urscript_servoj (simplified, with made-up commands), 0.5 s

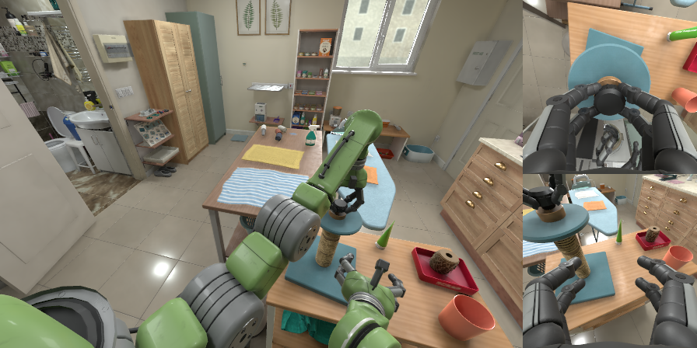R joints -36 -51 69 114 104 105 -87, 458 -139 273, 83 -24 -50, -28 -96 0, 80, tips 19 -48 147, 18 48 146, -18 48 146, -18 -48 146. L joints -25 68 30 21 76 -165 -159, 629 -59 332, 0 0 -100, 18 -98 0, 21, tips 19 18 145, 18 -19 145, -18 -19 145, -18 18 146. Torso joints 828. Camera 118 28 755, 79 27 -56, 33 -95 0
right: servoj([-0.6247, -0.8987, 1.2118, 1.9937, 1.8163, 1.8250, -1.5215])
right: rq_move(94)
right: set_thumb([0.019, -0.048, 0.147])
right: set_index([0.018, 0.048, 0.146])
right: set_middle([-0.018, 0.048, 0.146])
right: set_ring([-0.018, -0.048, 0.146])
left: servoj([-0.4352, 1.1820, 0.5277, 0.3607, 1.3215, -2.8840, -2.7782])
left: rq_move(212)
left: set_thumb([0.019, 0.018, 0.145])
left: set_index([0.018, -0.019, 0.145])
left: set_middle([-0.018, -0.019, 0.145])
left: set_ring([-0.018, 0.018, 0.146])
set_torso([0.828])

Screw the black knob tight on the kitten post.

right: servoj([-0.6241, -0.8976, 1.2112, 1.9926, 1.8172, 1.8241, -1.5212])
left: servoj([-0.4370, 1.1805, 0.5345, 0.3556, 1.3031, -2.8721, -2.7495])
left: set_thumb([0.019, 0.019, 0.145])
left: set_index([0.018, -0.020, 0.146])
left: set_middle([-0.018, -0.020, 0.146])
left: set_ring([-0.018, 0.019, 0.146])
